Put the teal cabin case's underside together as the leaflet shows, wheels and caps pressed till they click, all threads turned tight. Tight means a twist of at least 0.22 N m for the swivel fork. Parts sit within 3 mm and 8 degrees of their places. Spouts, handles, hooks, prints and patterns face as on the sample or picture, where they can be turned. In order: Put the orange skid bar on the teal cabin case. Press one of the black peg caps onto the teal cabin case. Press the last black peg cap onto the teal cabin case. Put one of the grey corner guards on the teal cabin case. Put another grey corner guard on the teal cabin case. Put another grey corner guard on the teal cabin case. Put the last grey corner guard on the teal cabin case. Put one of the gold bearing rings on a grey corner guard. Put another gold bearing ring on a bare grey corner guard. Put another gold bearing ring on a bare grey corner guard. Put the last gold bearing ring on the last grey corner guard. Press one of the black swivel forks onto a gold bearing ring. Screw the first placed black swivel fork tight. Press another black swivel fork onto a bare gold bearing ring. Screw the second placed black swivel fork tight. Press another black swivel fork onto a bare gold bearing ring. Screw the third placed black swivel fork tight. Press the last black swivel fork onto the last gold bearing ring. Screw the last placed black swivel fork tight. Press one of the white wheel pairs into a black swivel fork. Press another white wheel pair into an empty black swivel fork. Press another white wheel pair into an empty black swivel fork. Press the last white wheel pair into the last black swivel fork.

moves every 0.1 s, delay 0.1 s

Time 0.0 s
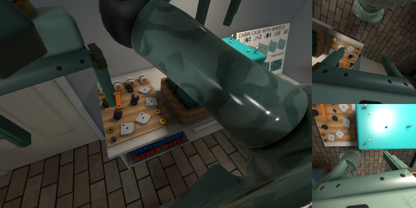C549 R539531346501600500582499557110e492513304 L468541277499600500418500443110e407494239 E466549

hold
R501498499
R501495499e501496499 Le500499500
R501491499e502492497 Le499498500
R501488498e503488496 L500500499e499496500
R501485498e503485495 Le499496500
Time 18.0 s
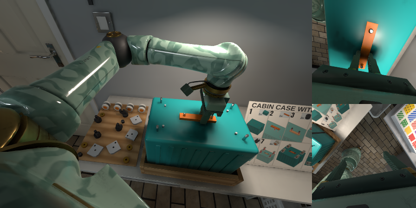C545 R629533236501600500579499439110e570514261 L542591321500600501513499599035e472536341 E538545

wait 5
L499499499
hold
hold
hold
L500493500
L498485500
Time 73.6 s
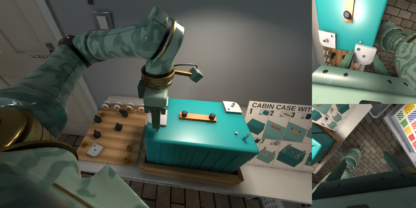C545 R628533235501600500579499439110e570513260 L501575309500600501487501401055e441540343 E538545

L500521499
L500517499
L500512500500500500500
L500513500
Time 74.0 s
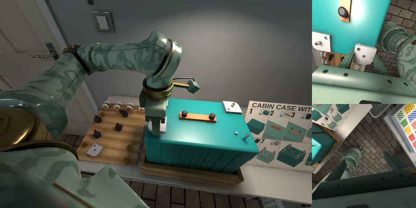C545 R628533235500600499579499439110e570513260 L501583309500600501487501401055e440546342 E538545

L500516499
L499515499
L499510500
L500505500
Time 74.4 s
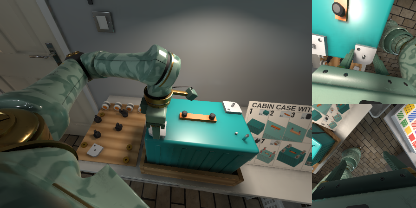C545 R628533235500600500579499439110e570513260 L501590309500600500487500401055e439552342 E538545

hold
hold
hold
L499500500500500500513
hold
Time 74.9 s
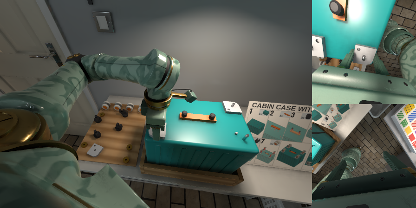C545 R628533235501600500579499439110e570513260 L501590309499600500487500401055e439552342 E538545

hold
hold
L500499499
L500499499
hold
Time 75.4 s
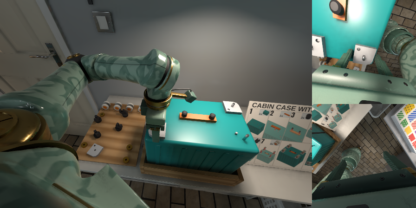C545 R628533235501600500579499439110e570513260 L501590309499600500487500401068e439552342 E538545

hold
L500492500
L499484501500499500500
L493478504500495500500
L484477508500490500500
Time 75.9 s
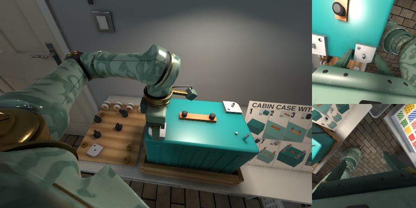C545 R628533235501600500579499439110e570513260 L501586309499600500488500401068e438547342 E538545

L473486515500485500500
L464499521500482500500
L459509523500481500500
L458514522500481501500
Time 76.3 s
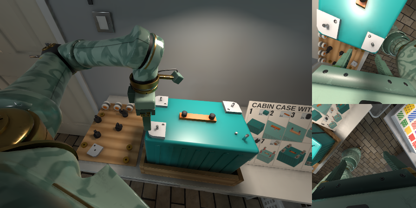C545 R628533235500600500579499439110e570513260 L489582316500600500510500401068e419544336 E538545

L457519520500480501500
L458522518500480500500
L458525515500481500500
L459529511501481500500
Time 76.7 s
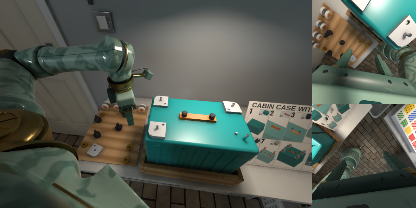C545 R628533235500600500579499439110e570513260 L471591324500600500538500408068e397541322 E538545

L459533507501481500500
L459536503500481500500
L460537498500482500500
L459538494500483500500
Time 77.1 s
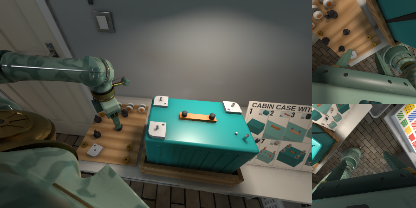C545 R628533235500600500579499439110e570513260 L454605327499600500562500421068e385532307 E538545

L458535491501484500500
L457533489501484500500
L458533488500483500500
L460534488500483500500
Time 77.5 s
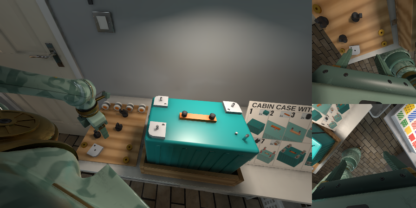C545 R628533235500600500579499439110e570513260 L436620323499600500578501438068e381525297 E538545

L467534491500483500500e496503492
L476533493500484500500
L488524497500488500500
L496514498500493501500
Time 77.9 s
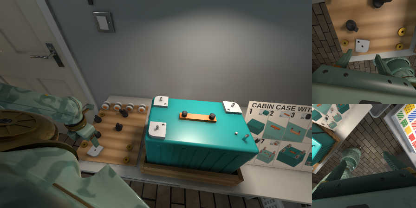C545 R629533235500600500579499439110e570513261 L423635319499600499591500458068e380527296 E538545

L500506499
hold
hold
hold
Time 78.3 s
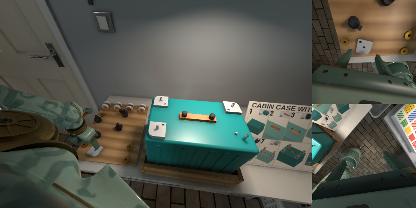C545 R628533235501600500579499439110e570513261 L423637319499600499592501461068e381528298 E538545

hold
L500505500
L500511500
L500520500
L500526500
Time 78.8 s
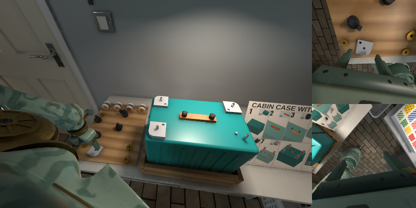C545 R628533236501600500579499439110e570513261 L423642319498600500592501461068e382531301 E538545

L500529500
L500526500
L500518499
L500510499
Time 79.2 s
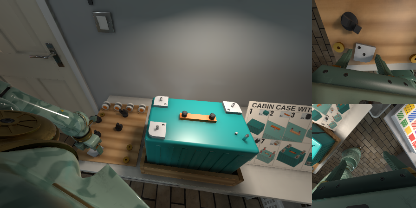C545 R628533235501600499579499439110e570513260 L423652319499600499592501461068e385537307 E538545

L500504500
hold
hold
L500499500500500500460
L500499500500500500460
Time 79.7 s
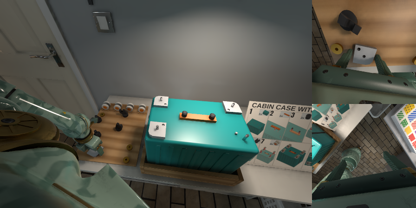C545 R628533235501600500579499439110e570513260 L423654319498600500592501461068e386538308 E538545

L500499500500500500460
L500500499500500500490
L500500499500500500490
L500500499500500500490
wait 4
L500492500
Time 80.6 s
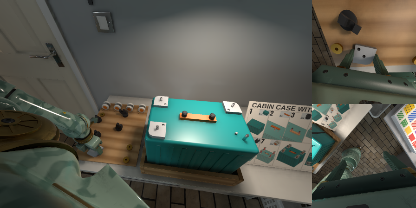C545 R628533235501600499579499439110e570513261 L423654319498600499592501461055e386538308 E538545

L501484500
L508472500
L517462501e491487483
L528459502500499500500
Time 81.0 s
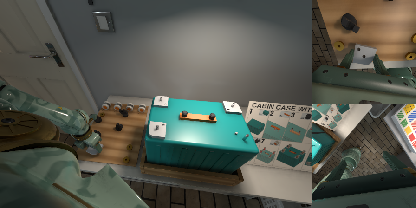C545 R628533235501600499579499439110e570513261 L425645319498600500592501461055e384534305 E538545

L536461503500498500500
L541462505
L541461506500499499500
L538459508500498499500
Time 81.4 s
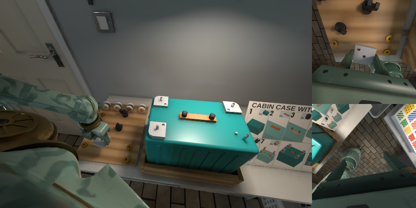C545 R628533235501600499579499439110e570513260 L442627321499600500593501463055e384533304 E538545

L535457510500498500500
L532456511
L531454511500498500500
L530454509
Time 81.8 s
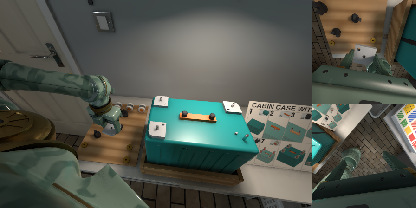C545 R628533235501600499579499439110e570513260 L456609326499600501594501466055e388536311 E538545

L531454507499498500500
L535457504499497500500
L539460501500497500500
L544466496500497500500e544509539
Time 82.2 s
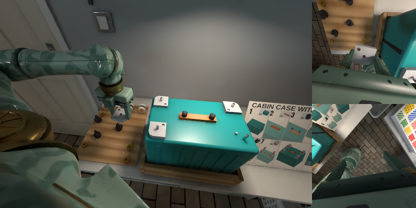C545 R628533235501600499579499439110e570513261 L468593328499600500595501469055e394539319 E538545

L548472492500497500500e552503539
L551477487500497500500
L552482484500497500500
L552486483500497500500
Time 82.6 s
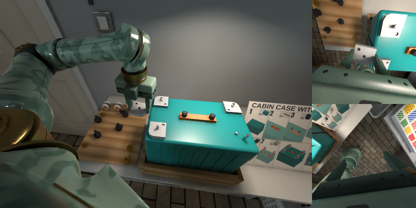C545 R629533236501600499579499439110e570514261 L490581324499600500597501474055e422541338 E538545

L552489483500497499500
L552492482500497499500
L552493482500497499500
L553494482500497499500
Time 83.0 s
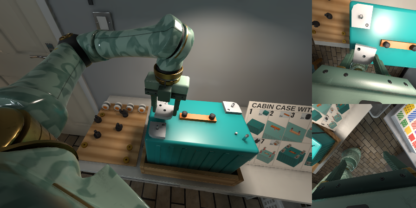C545 R629533236501600499579499439110e570514261 L512578317499600501598502478055e447537343 E538545

L553495483500497499500
L553496484500497499500
L553496484500497499500
L553496484
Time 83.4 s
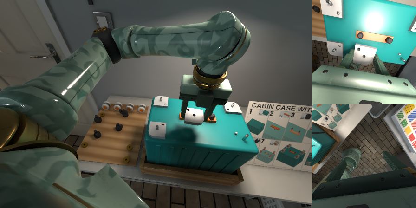C545 R629533236501600499579499439110e570514261 L534576310498600501598502482055e471533341 E538545

L554496485500498498500e551502482
L555497486500497498500
L553498487
L548498488500498499500
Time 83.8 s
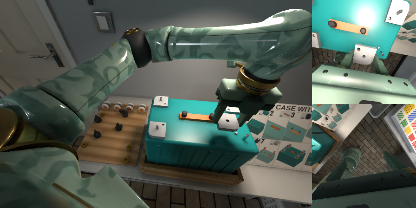C545 R628533235501600499579499439110e570513260 L556575304498600501599502485055e492532332 E538545

L541499490500498499500
L528500493
L516501497
hold
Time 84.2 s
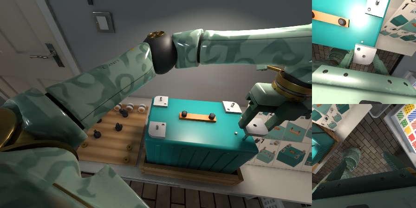C545 R628533236501600500579499439110e570513261 L568574300498600501599502487055e501532325 E538545

L501500500499499499500
hold
hold
hold
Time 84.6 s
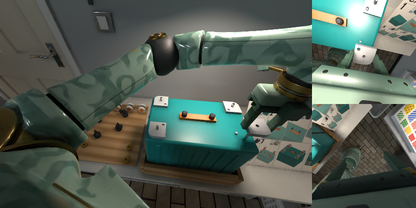C545 R628533235500600500579499439110e570513261 L569575300499600501599501488055e502533324 E538545

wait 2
L500506500
L500512500
L499519500500501500500
L499521500
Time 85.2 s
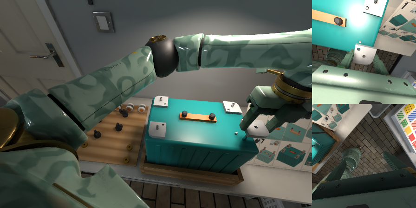C545 R628533235500600500579499439110e570513261 L569578301499600500599501488055e502536324 E538545

L499517500
L500512500
L500513500
L499516499
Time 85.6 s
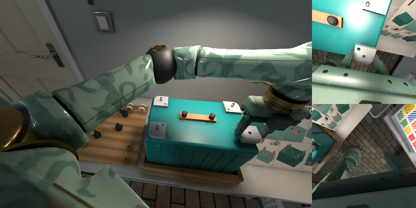C545 R628533235500600500579499439110e570513261 L569585301499600500599501487055e502541325 E538545

L499515499
L500510500
L500505500
hold
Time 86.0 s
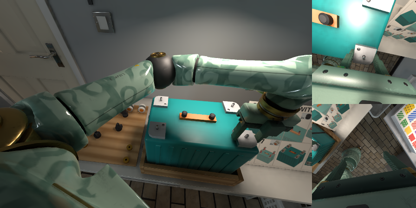C545 R628533235500600500579499439110e570513260 L569591301499600500599501487055e502544325 E538545

hold
hold
L499499500500500500513
hold
hold
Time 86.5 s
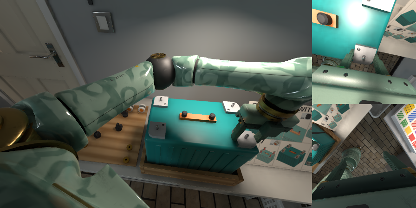C545 R628533235500600500579499439110e570513261 L569591301499600500599501487066e502545325 E538545

L500500499
hold
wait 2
L499492500
L498483500
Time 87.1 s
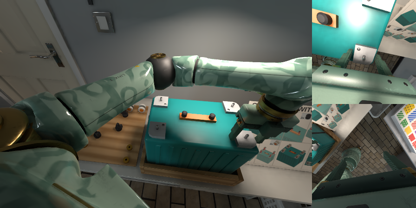C545 R628533235500600499579499439110e570513260 L569590300499600500599501487068e502544325 E538545

L488473503
L476469506500500500472
L460477509500501500500e469486522
L449488512
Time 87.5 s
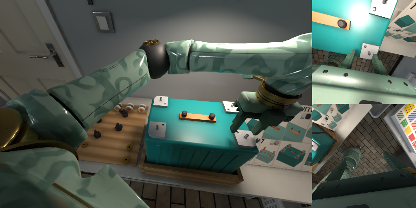C545 R628533236500600500579499439110e570513261 L560579303500600501599500486040e494536331 E538545

L443496514
L442498514
L442500513
L442500514
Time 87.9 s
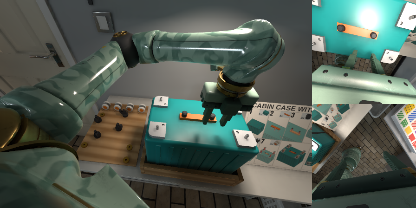C545 R628533235500600500579499439110e570513260 L537578309501600501599500486040e473536340 E538545

L442500514e443504511
L442501514500501501500
L443502514
L442502514
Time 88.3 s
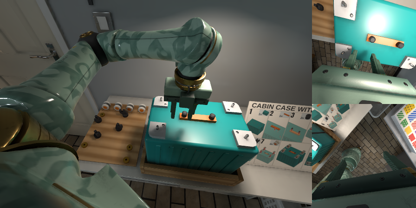C545 R629533236500600500579499439110e570514261 L514579315501600501599500485040e448537343 E538545

L442503514
L442505514
L442509514
L444512514500501501500
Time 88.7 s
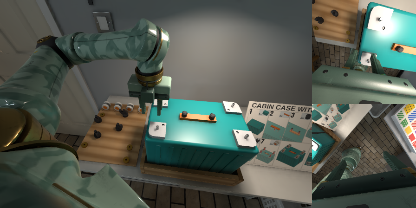C545 R629533236500600500579499439110e570514261 L493580320500600500599500485040e428539340 E538545

L448521512
L454532510
L465543507
L476549503500501501500
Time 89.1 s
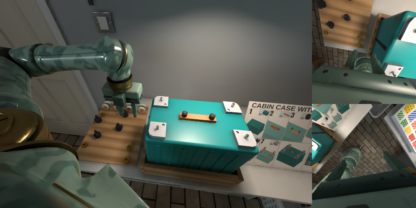C545 R629533236500600500579499439110e570514261 L471594325500600500599500484040e399541324 E538545

L485554500
L490556499501501500500
L493557498
L496555498
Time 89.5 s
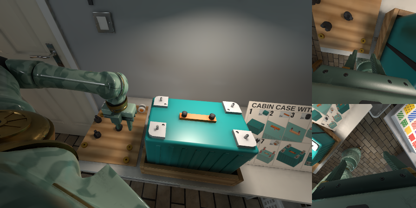C545 R629533236500600500579499439110e570514261 L466617325499600500598501483040e396544321 E538545

L498551498
L499544498
L500531498
L500517499500501500500
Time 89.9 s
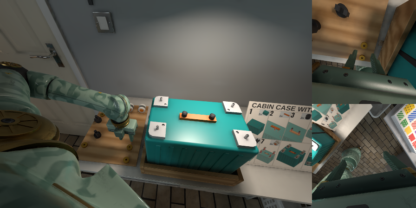C545 R629533236501600500579499439110e570514261 L465636324499600500598501483040e400551323 E538545

L500506500
hold
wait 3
L500505500
L501512500
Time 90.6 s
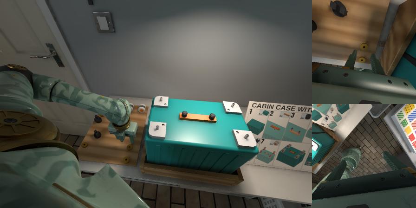C545 R629533236501600500579499439110e570514261 L465638324499600500598501482040e400552324 E538545

L501521499
L500527499
L499528499
L499526500
